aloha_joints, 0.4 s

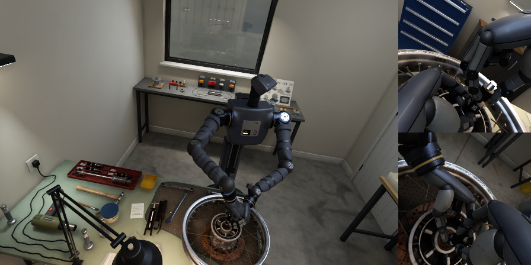R joints 79 35 -75 62 93 -77 -43, 642 -234 218, -11 -24 -97, 39 88 -26, 12, tips 14 34 123, 24 60 124, 6 63 124, -10 43 56, -22 42 50. L joints 53 -2 -74 62 2 -24 128, 641 -225 170, 15 -91 -40, -98 -17 3, 17, tips 16 -32 123, 23 -64 126, 7 -63 124, -10 -42 56, -22 -41 51. Torso joints 724. Base. Camera 1316 -570 1157, -83 16 -54, 12 99 11
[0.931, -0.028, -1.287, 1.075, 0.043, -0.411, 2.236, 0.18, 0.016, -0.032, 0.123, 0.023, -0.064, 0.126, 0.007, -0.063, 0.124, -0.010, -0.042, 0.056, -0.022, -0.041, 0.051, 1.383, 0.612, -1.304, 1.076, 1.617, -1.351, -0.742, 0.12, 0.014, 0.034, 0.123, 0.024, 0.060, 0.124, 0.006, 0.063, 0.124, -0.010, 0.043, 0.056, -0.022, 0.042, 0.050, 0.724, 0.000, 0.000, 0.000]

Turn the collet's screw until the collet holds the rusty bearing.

[0.930, -0.029, -1.288, 1.075, 0.042, -0.413, 2.236, 0.02, 0.019, -0.062, 0.110, 0.021, -0.048, 0.120, 0.005, -0.046, 0.115, -0.011, -0.042, 0.056, -0.021, -0.041, 0.051, 1.407, 0.698, -1.391, 1.301, 1.347, -1.234, 0.225, 0.00, 0.018, 0.057, 0.114, 0.022, 0.051, 0.121, 0.005, 0.049, 0.118, -0.011, 0.043, 0.056, -0.021, 0.042, 0.050, 0.723, 0.000, 0.000, 0.000]
